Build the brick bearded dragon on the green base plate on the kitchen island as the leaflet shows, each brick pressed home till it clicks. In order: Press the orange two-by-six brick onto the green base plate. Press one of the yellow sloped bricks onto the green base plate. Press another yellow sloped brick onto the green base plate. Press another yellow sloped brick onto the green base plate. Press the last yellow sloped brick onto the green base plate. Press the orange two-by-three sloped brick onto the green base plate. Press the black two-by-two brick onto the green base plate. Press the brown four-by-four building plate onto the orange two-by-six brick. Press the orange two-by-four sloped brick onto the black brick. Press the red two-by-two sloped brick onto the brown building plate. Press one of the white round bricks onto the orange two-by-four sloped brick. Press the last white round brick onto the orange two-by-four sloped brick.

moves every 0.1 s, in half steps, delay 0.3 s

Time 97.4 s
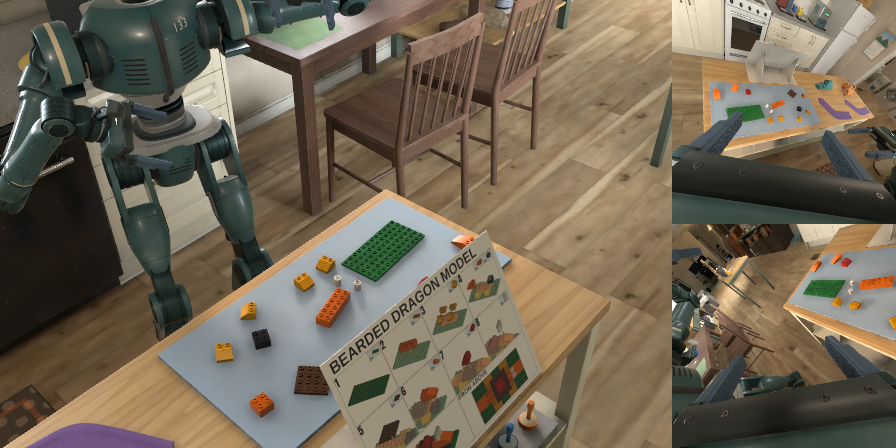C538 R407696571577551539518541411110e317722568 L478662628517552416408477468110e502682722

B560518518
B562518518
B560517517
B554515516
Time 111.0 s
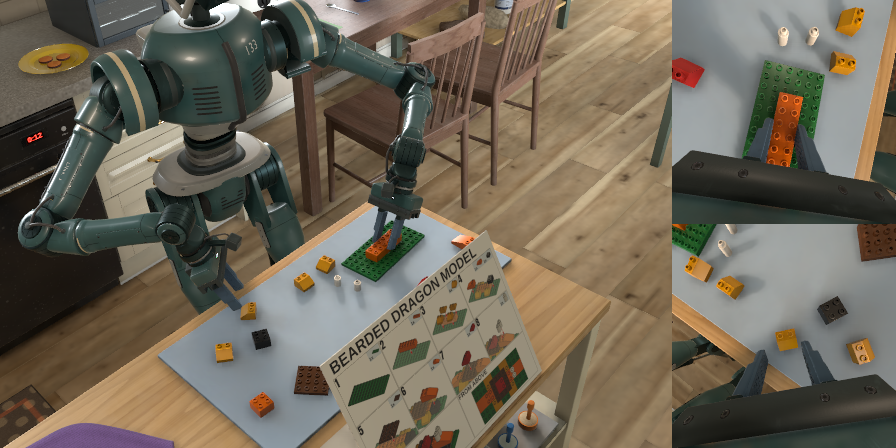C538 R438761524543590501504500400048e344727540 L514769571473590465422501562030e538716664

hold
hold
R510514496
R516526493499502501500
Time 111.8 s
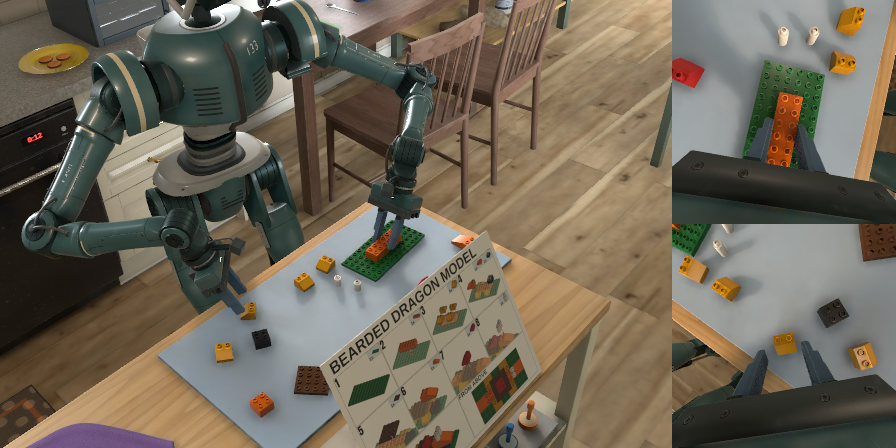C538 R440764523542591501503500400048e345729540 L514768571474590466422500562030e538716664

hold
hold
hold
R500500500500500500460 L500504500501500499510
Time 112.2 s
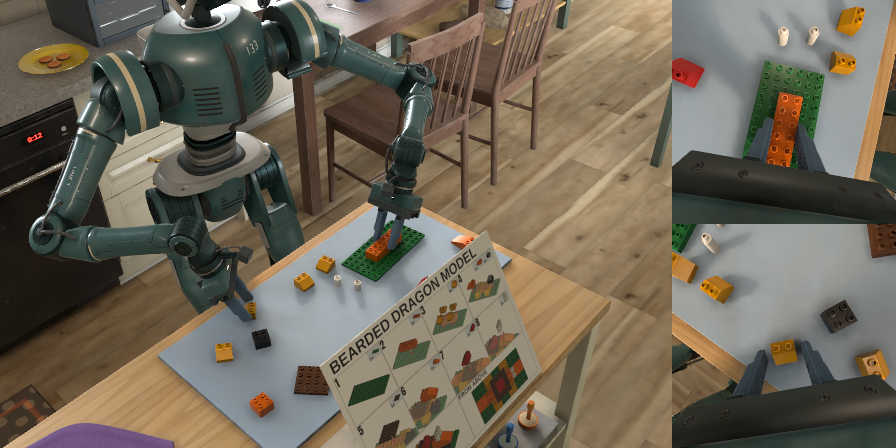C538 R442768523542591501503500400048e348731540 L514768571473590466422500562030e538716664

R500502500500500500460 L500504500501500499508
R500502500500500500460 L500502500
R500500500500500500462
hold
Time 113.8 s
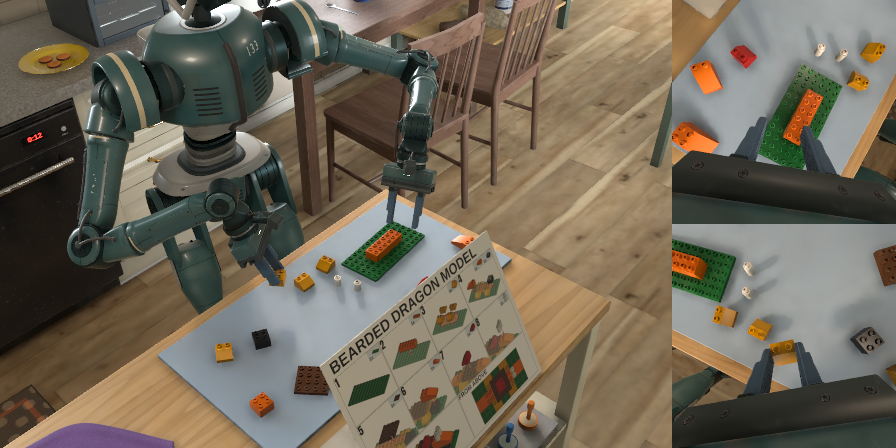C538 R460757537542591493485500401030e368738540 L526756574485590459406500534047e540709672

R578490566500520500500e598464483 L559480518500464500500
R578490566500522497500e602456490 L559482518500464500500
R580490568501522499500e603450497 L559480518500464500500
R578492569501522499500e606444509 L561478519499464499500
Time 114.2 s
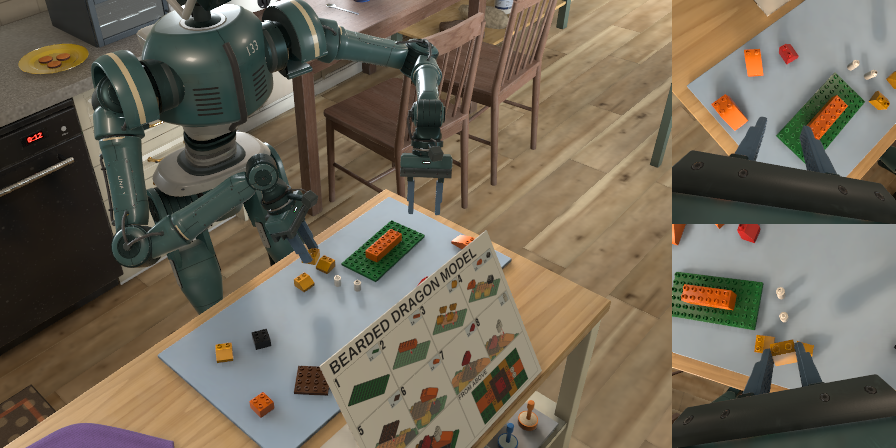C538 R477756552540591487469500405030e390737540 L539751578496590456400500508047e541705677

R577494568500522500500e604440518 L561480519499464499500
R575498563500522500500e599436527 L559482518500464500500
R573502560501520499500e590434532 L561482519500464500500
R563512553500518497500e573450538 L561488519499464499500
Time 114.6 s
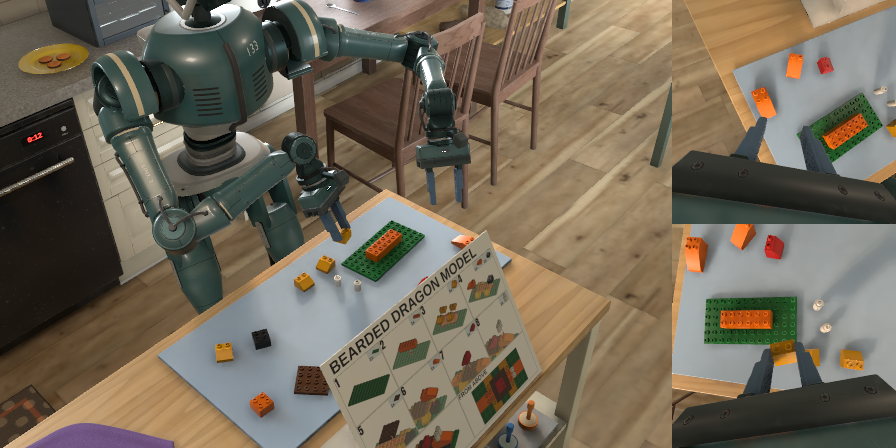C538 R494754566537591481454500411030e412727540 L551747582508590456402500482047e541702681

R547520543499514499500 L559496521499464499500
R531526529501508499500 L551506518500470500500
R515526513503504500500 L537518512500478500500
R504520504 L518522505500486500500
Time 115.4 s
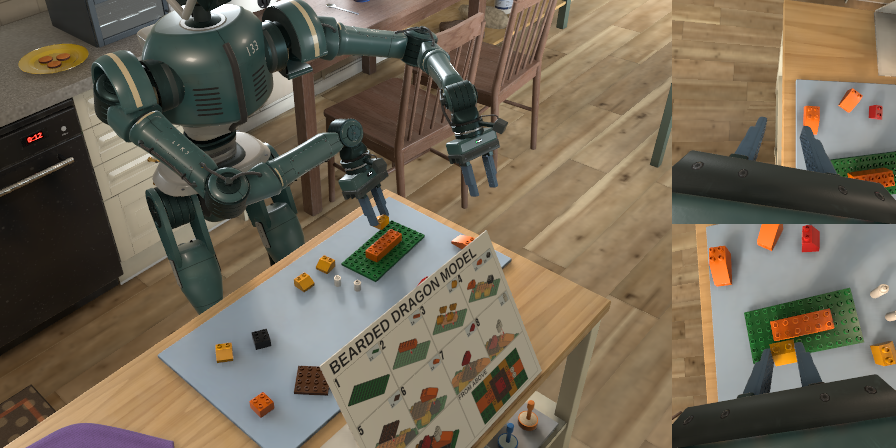C538 R513760583533591474438500422030e435715553 L572747589526589463419500442047e541700682

hold
L500500500
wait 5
R501506496500502500500
R503510494
R501516496
R501520499
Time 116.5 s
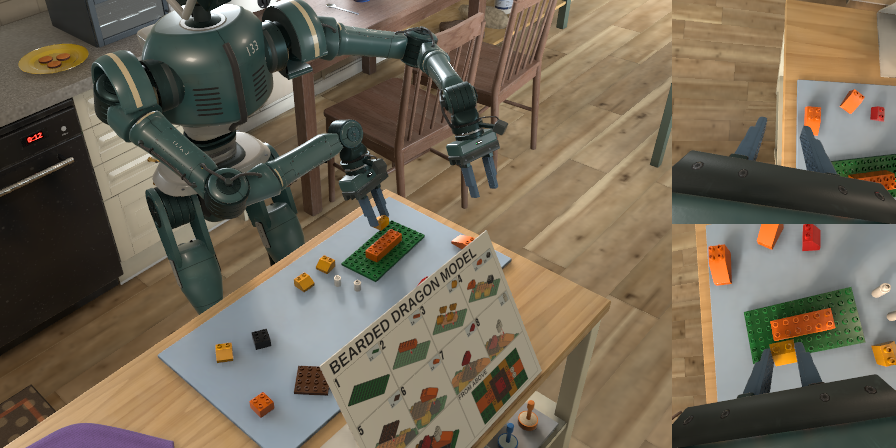C538 R513760582533591474438500422030e435715553 L572747589527589463419500441047e541700682

R501522499
R500522500
R500516500
R500510500
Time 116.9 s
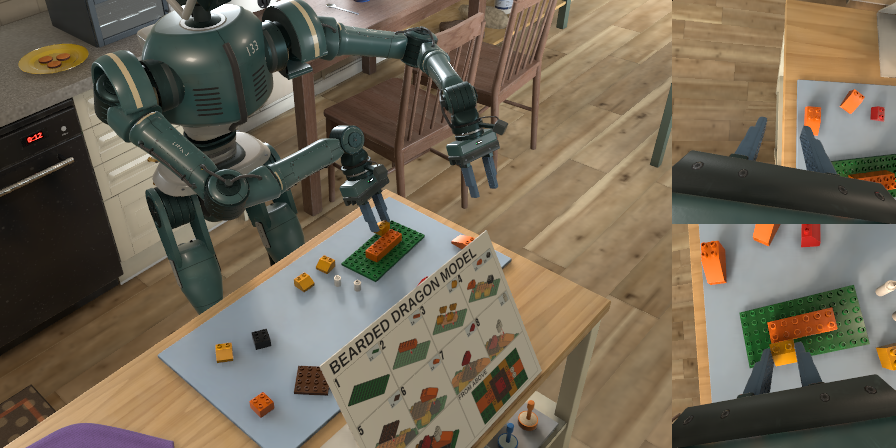C538 R513764582533591474437500422030e434716553 L572747589527589463419500441047e541700682

R500506500
hold
R500502500
hold
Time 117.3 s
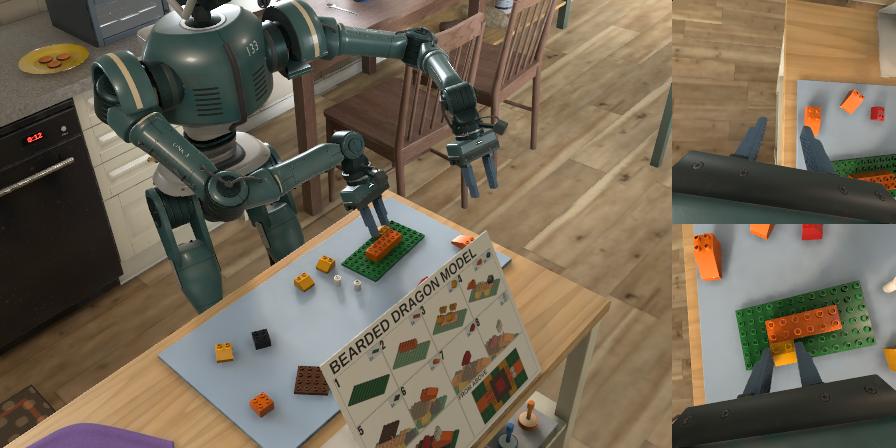C538 R514767582533591474437500422030e434718554 L572747589527589463419500441047e541700682

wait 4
R500510500
R500520500
R500526500500500500500
R500528500
hold
hold
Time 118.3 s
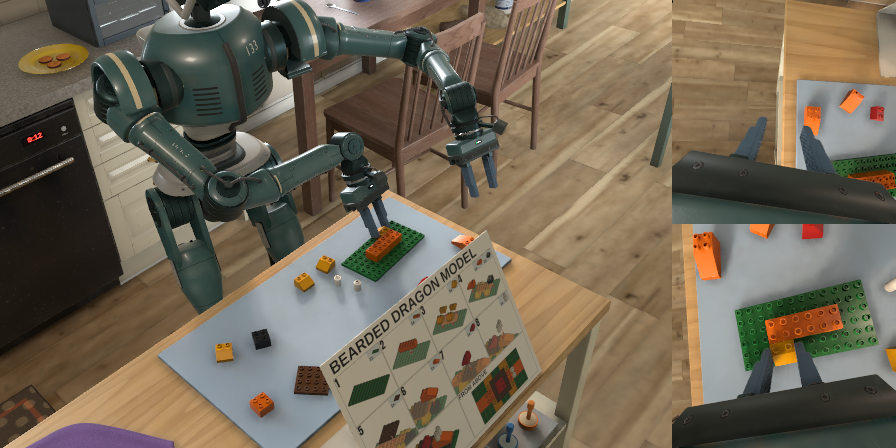C538 R514767582534590473437500422030e434718554 L572747589527589463419500441047e541700682

R499516501
R499506501
R499504501
hold
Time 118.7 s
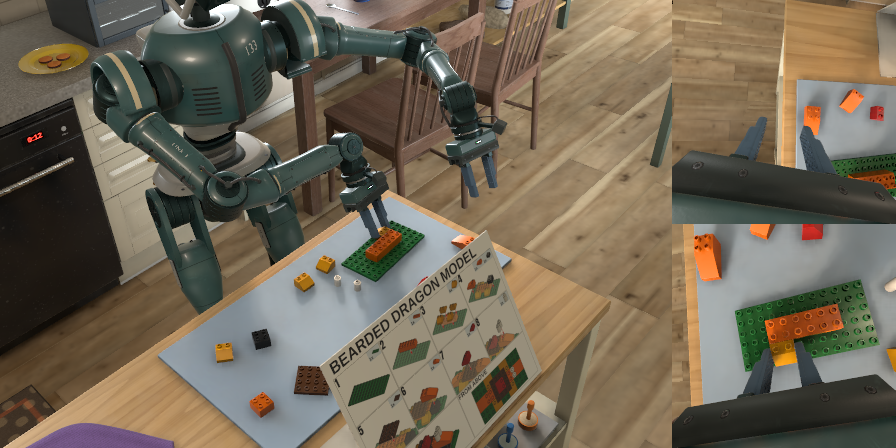C538 R514767582534590473437500422030e434718554 L572747589527589463419500441047e541700682

hold
hold
R499504501501500501510
R499504501501500501508
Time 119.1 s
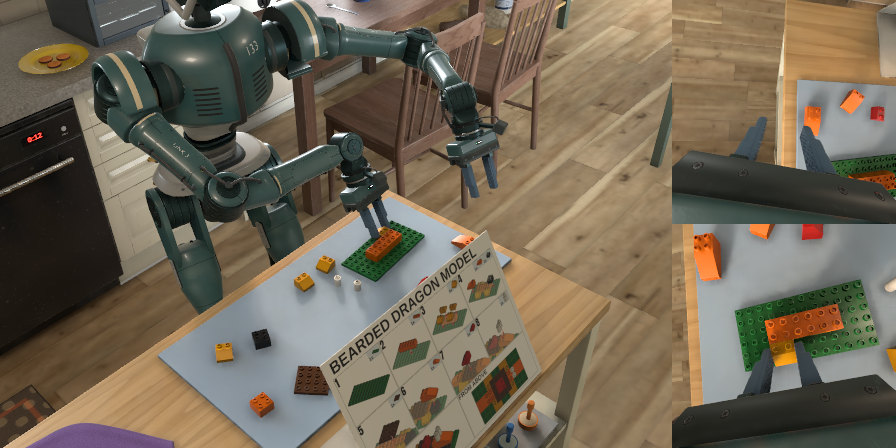C538 R514767582534590473437500422030e434718554 L572747589527589463419500441047e541701682

hold
hold
R500496500
R499478499
R493458490500502500509
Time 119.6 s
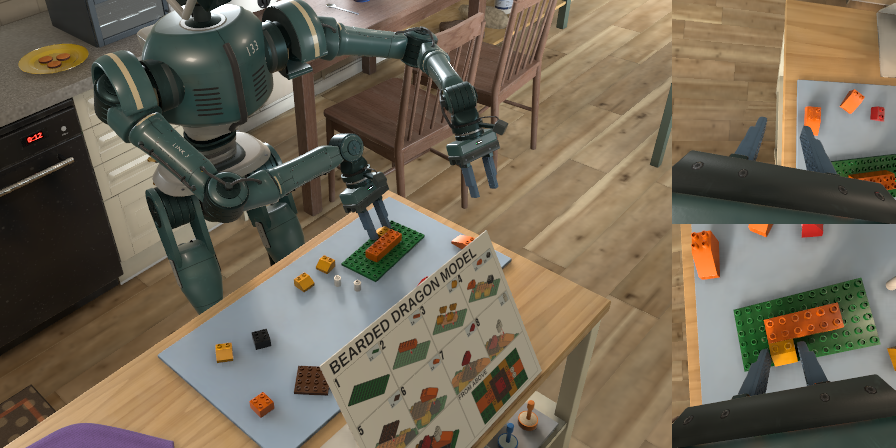C538 R513768582534590473437500422038e434718554 L572747589527589463419500441047e541700682

R474450467500510500500
R453452443499516501500e474468442 L497498500
R439460426499520501500e459468432 L485486496
R433468420500520500500e446480433 L468474487
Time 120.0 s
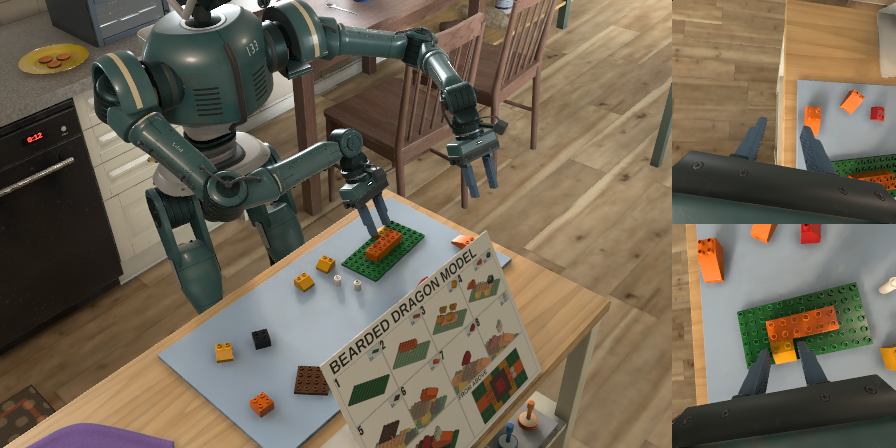C538 R512762580533590473436500423045e433716550 L572747589527589463419500441047e541700682

R430478417500520500500 L438476476500498500500
R431480414500522500500 L416486468501496501500
R429482416500522500500 L403498463501494501500
R429484416499520501500 L399506462
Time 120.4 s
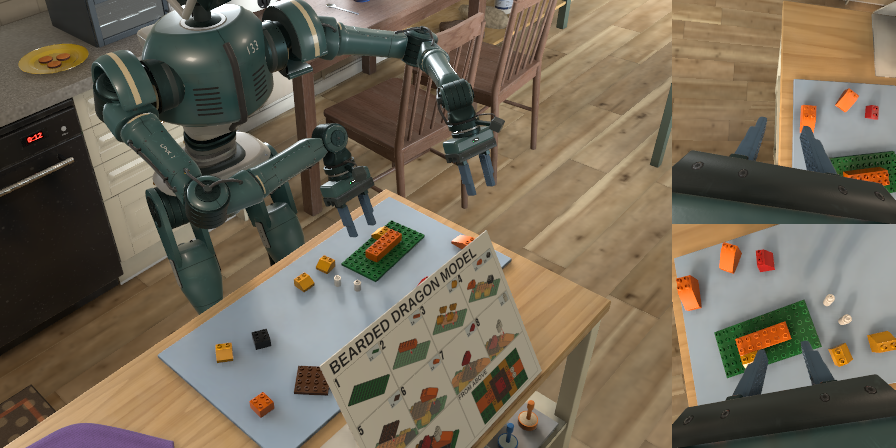C538 R501755567530590469427500431047e425712539 L569744588527589463419500441047e541700682

R430486417499520501500 L397510463503496500500
R430484417499522501500 L399512462503496500500
R429486418500522500500 L400514460501496501500
R430484417500520500500 L399516462501496501500
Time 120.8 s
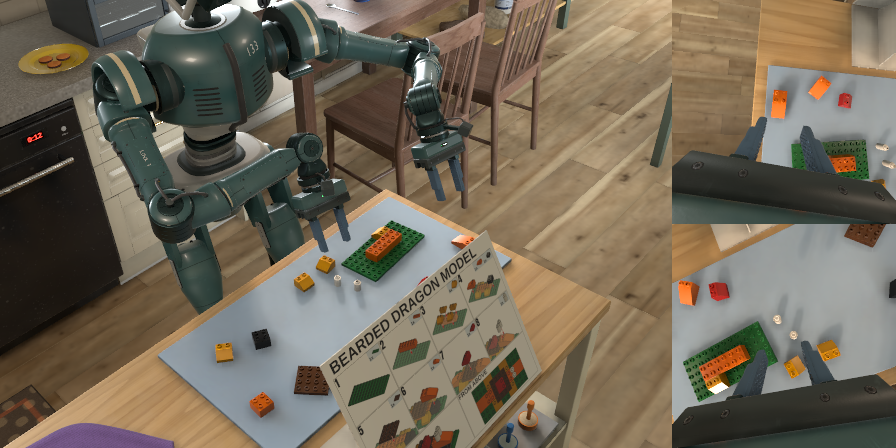C538 R487751549525590465418501443047e410710528 L549743580527589464421500439047e542705674

R430486417499520501500 L399516462501496501500
R430484417497520500500 L399514462501496501500
R429484418499520499500 L399514462501496501500e474518411
R429484418500520500500 L397514460501496501500e479494406
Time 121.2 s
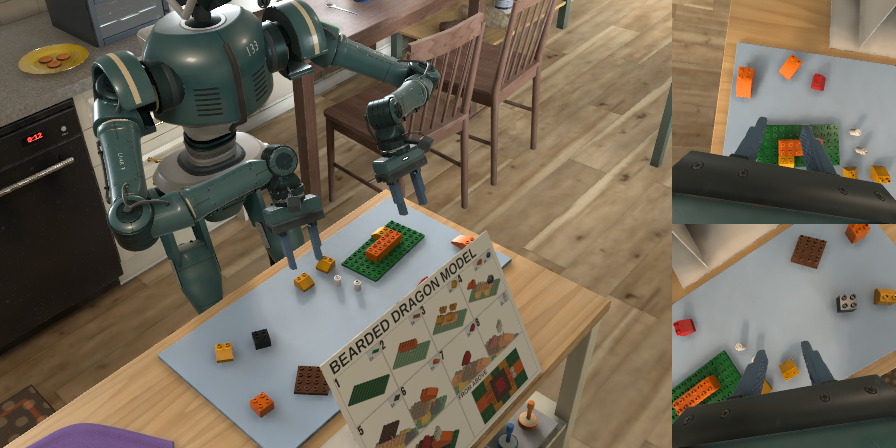C538 R472747532520590461410501456047e394708521 L528745572528590466423500436047e539714658

R429486418499522501500 L399514462501494501500e480476405
R430488417499522501500 L399514462e475466402
R430492417500520500500 L399516462503496503500e469462402
R432496421500520500500 L400518460503496503500e460460402
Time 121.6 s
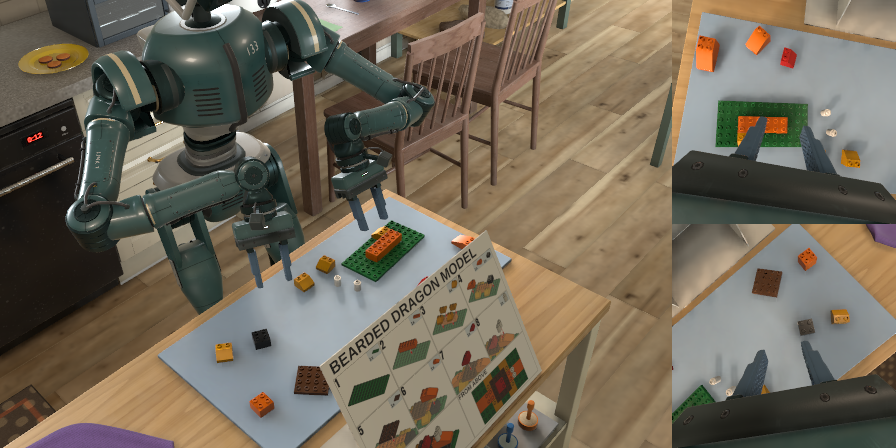C538 R457744514514590458405501470047e378705518 L506748564529590468425500434047e534718639

R440504430499518501500 L406520460501496501500e450472412
R450510443499514501500 L414524463501496501500e446482424
R464518460499510499500 L430528468e451486441
R479522476499506499500 L449528471500498503500e458498460
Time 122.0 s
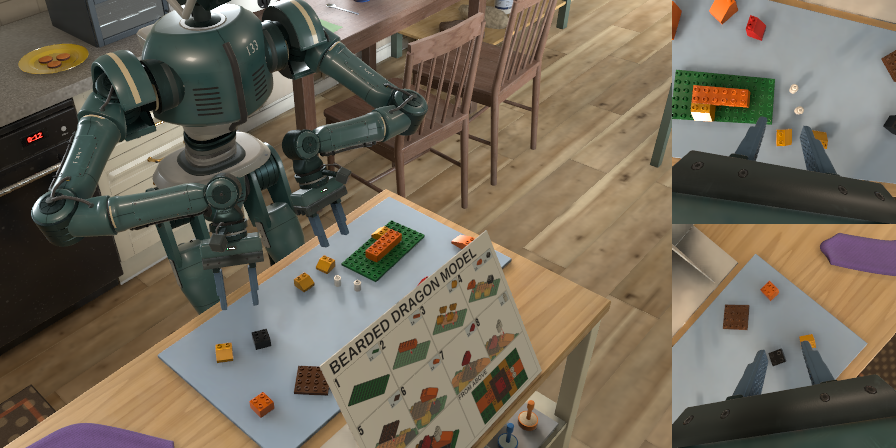C538 R442742497507589456401501485047e364701518 L485752555529591470428500431047e528710618

R492516489 L471528478
L487524487
L497514494500500500500
hold
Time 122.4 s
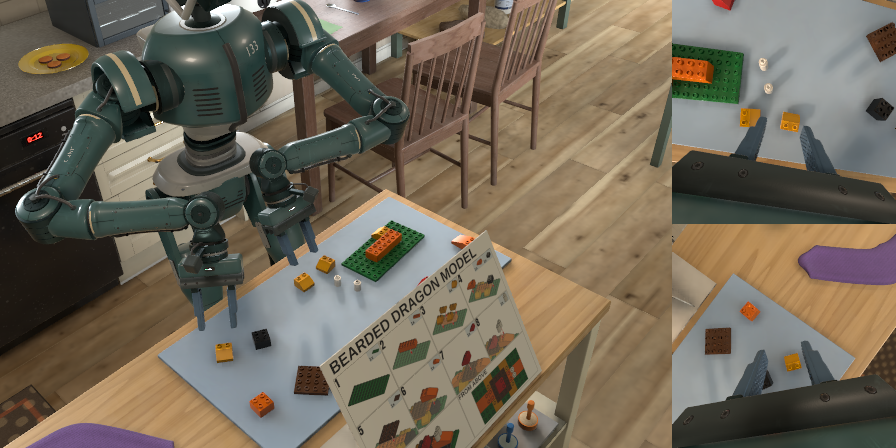C538 R434745487504589455400501492047e358700519 L470757548529591471429500429047e517707605

hold
hold
hold
hold
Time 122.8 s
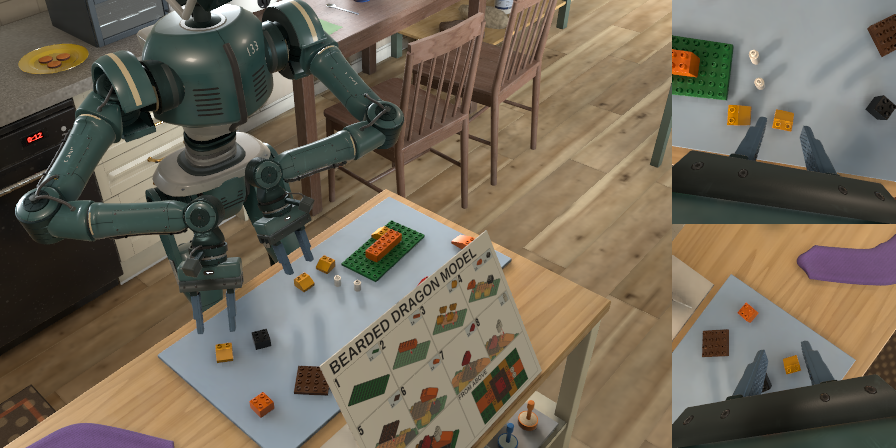C538 R434746487504589455400500493047e357701519 L469761546529591472430500429047e515709604

hold
L506516494
L509532489
L511538489
L510534490
L509526492
L506518494
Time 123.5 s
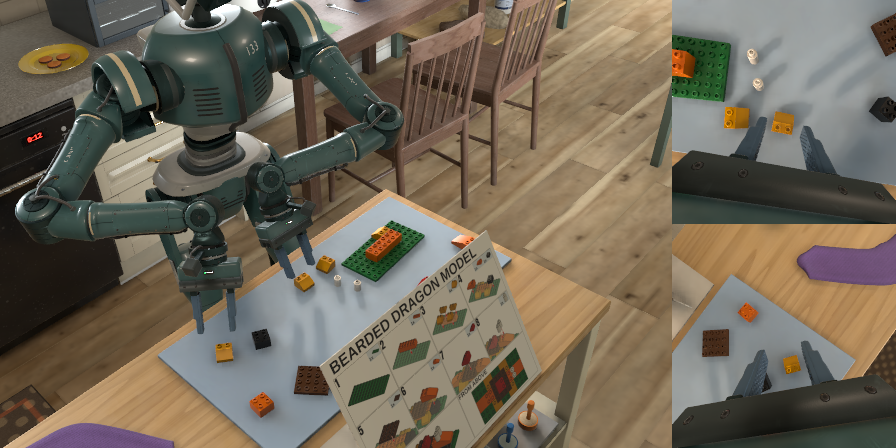C538 R434746487504589455400500493047e357701519 L470764545529591472430500429047e515710604

L503508497
hold
hold
L500500500497500500460
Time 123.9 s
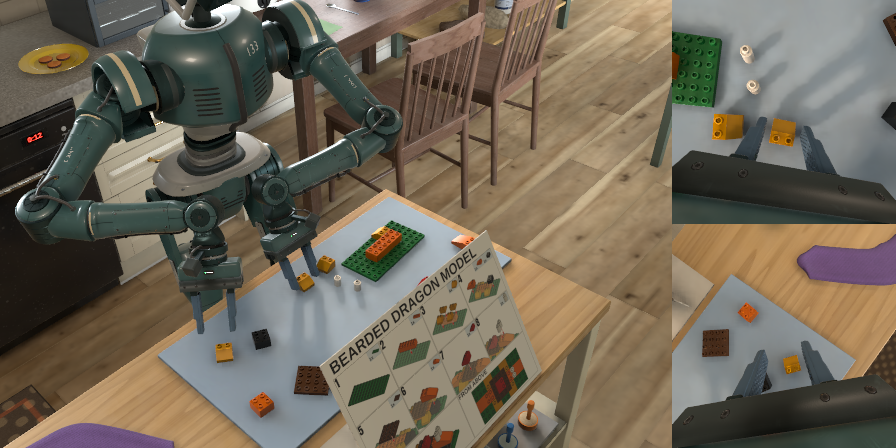C538 R434746487504589455400500493047e357701519 L471770543529591472429500429047e514712605

L500500500499500501460
L500500500500500500460
L500500500500500500466
hold
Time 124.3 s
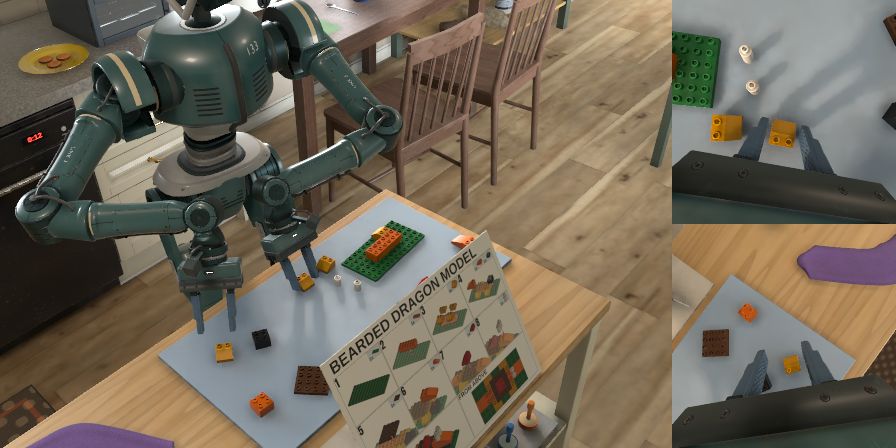C538 R434746487504589455400500493047e357701519 L471770543529591471429499429034e515713606

L500500500
L503488500
L508466503
L528452515500498500500
L556452529501496499500
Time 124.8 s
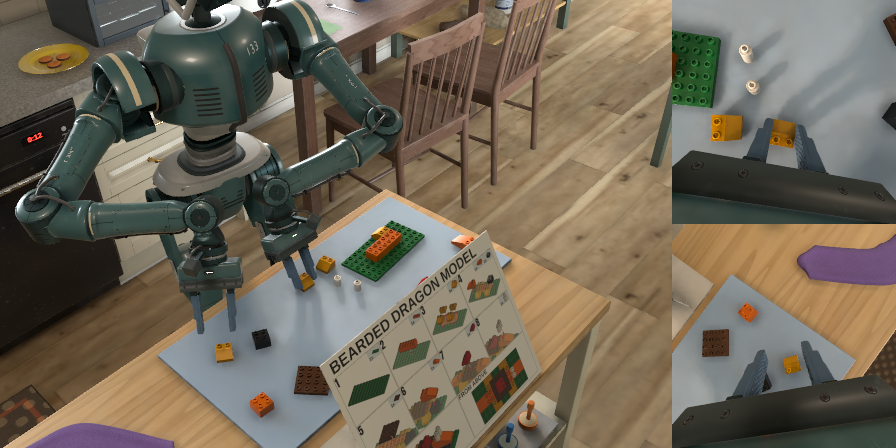C538 R434746487504589455400500493047e357701519 L471770543529591471429499429030e515712606

L581462541501494499500
L593472547500494500500
L597480548500494500500
L598484549500494500500e560472579
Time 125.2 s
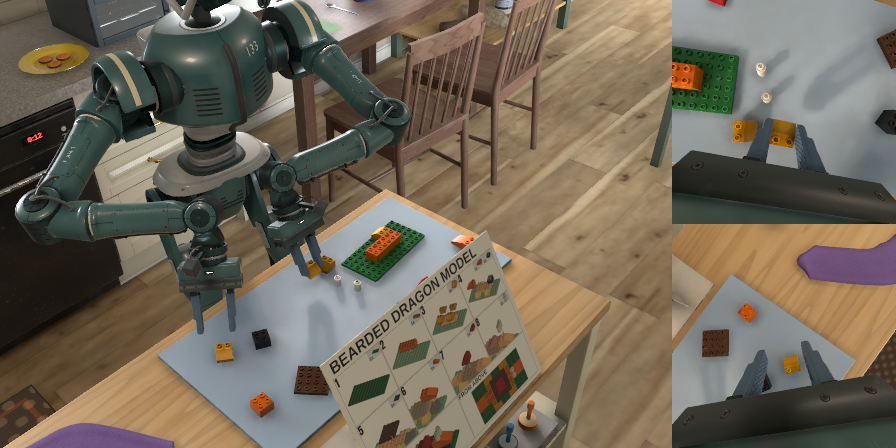C538 R434746487504589455400501493047e357701519 L477762546529591471430500428030e521709609

L598486549
L595486549500496500500
L594488548500494500500
L591496545501494499500
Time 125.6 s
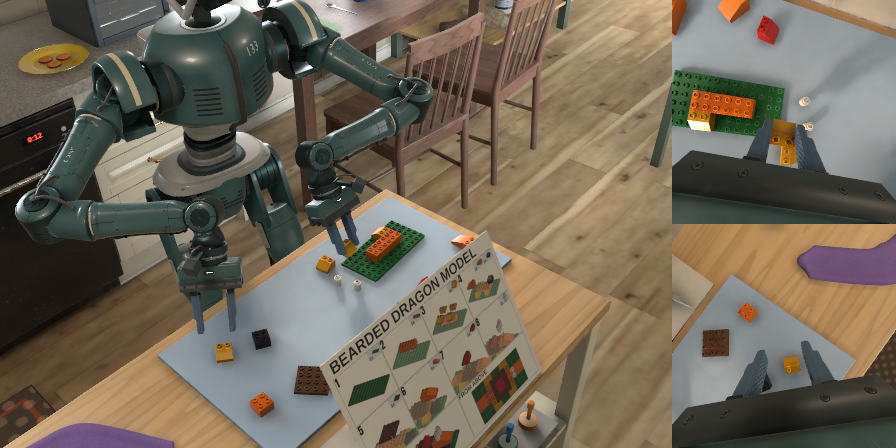C538 R434746487504589455400501493047e357701519 L498757557530591472434500425030e534704625

L580508539501494499500
L563520531
L541528519500498500500
L518530510
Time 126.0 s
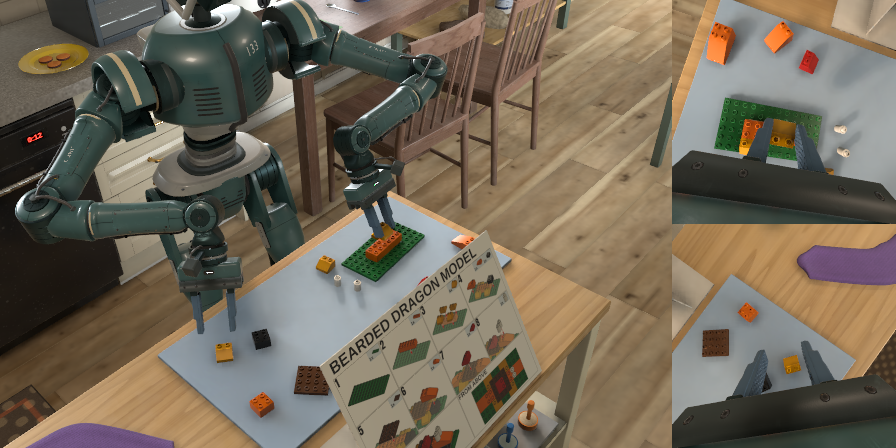C538 R434746487504589455400501493047e357701519 L518755567531591474436500423030e543699643

L506522503
hold
L500502500
hold
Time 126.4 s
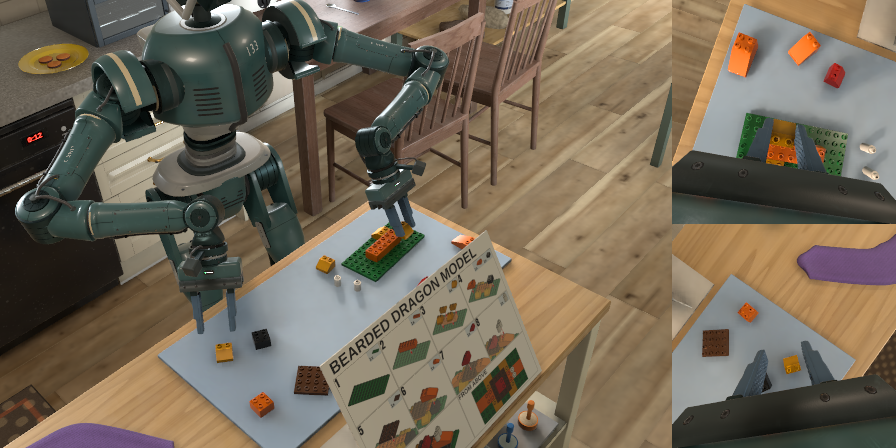C538 R434746487504589455400500493047e357701519 L527760572532591475438500422030e544700652

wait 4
L500504500500498500500
L499510499
L499518499
L500522500
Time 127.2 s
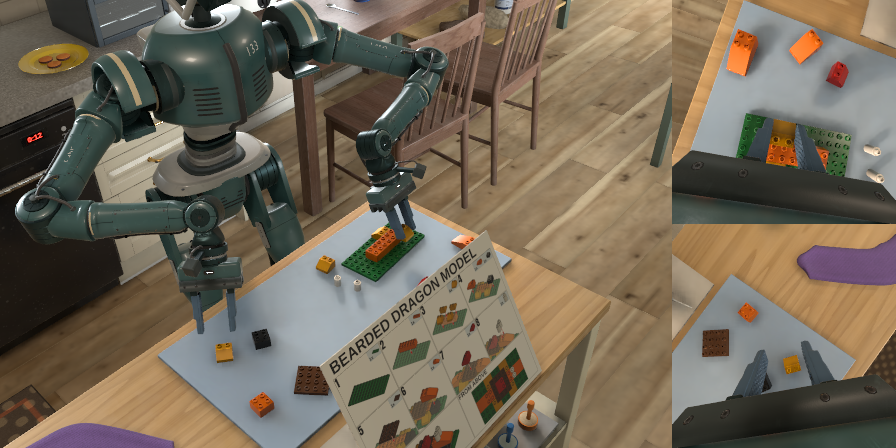C538 R434746487504589455400500493047e357701519 L527761572532591475438500422030e544700652

L500522500
L499522501
L499516501
L500510500e500498497
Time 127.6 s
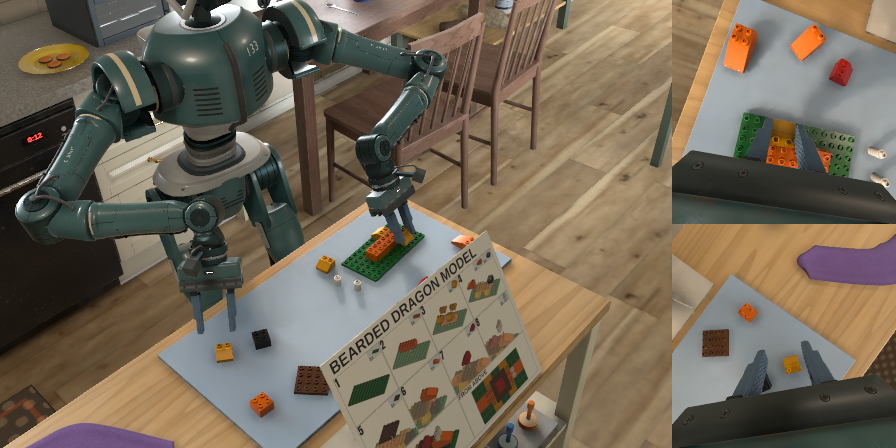C538 R434746487504589455400500493047e357701519 L527764572532591475438500421030e543702651

hold
hold
hold
hold
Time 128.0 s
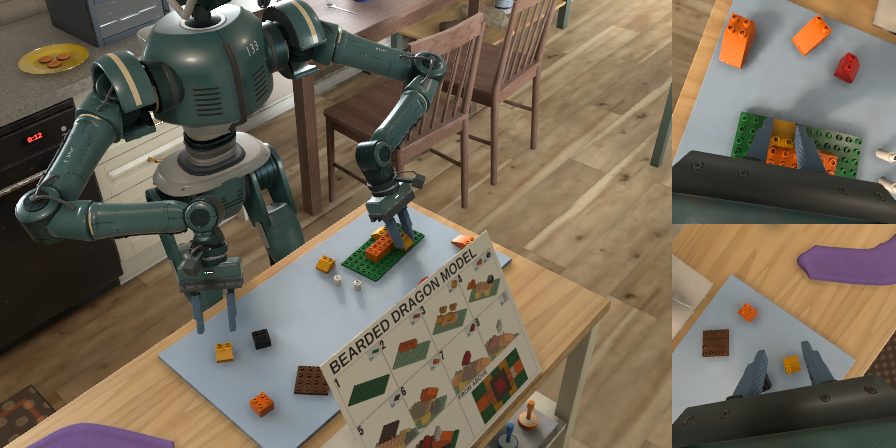C538 R434746487504589455400500493047e357701519 L527768572532591475438500421030e543703651

hold
L500510500
L500518500
L500524500
L500528500
L500526500
hold
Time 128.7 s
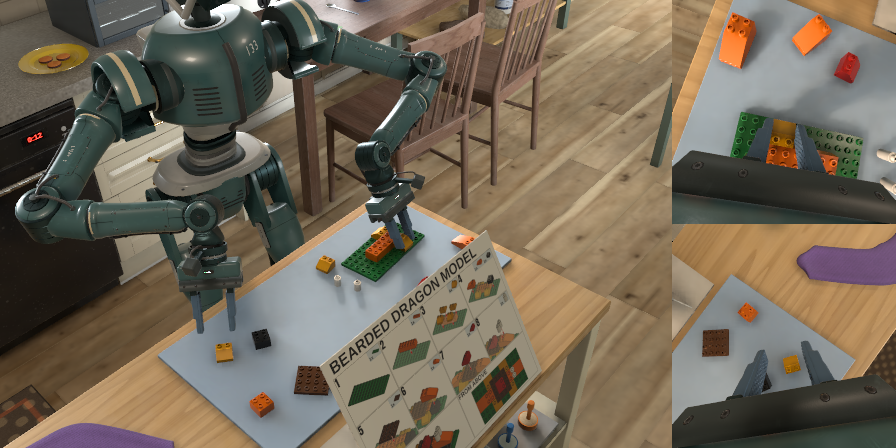C538 R434746487504589454400501493047e357701519 L527768572533591475438500421030e543703651

L500516500
L500506500
L500504500
hold
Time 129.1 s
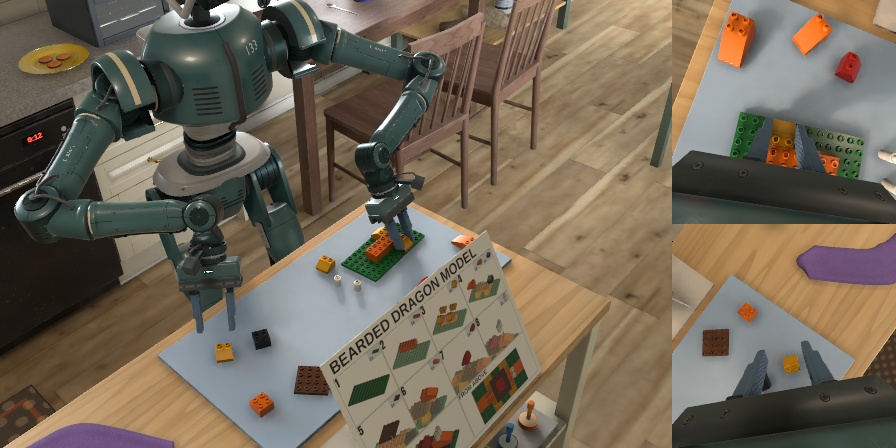C538 R434746487504589454400501493047e357701519 L527768572533591474438500421030e543703651

hold
hold
L500504500501500501510
L500504500501500501508
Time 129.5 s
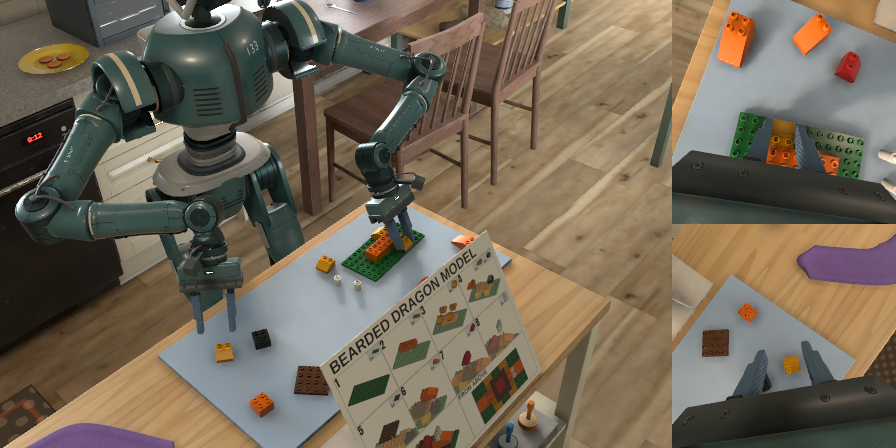C538 R434746487504589455400501493047e357701519 L527768572532591475438500421030e543703651

hold
hold
R499502501 L501496501
R500514511 L504478501
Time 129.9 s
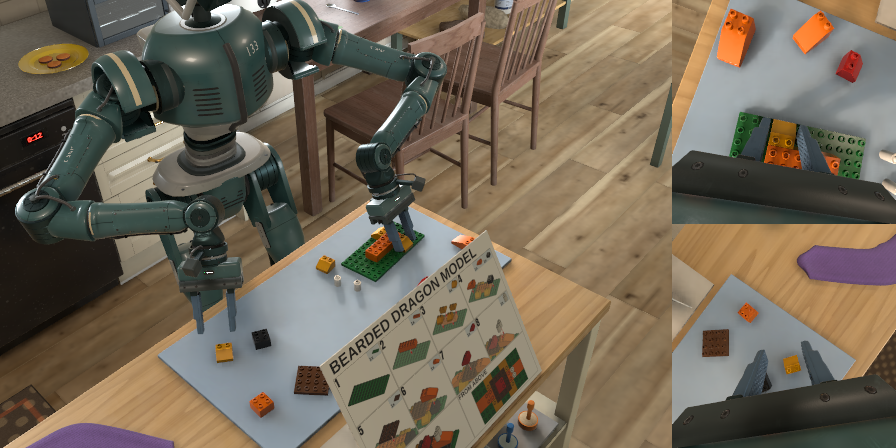C538 R434746487504589455400500493047e357701519 L527769572532591475438500421038e543703651

R498526524501496501500 L513460504499498499509
R497536534501492501500 L537448515
R495542538503492500500 L560444525499496499500
R497542537503492500500 L580448531499496499500
R498538527 L586456534499496499500e506464558
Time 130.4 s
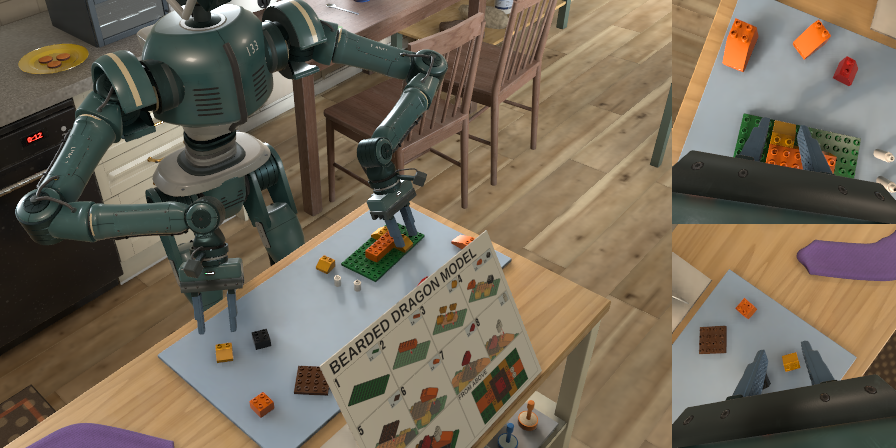C538 R434749489504589455400500491047e357702520 L528765572532591475439500421045e544701652

R498528516500496500500 L590460532497496497500e503464558
R501520507 L590460532
R500510503 L589462534497496497500
L586464534
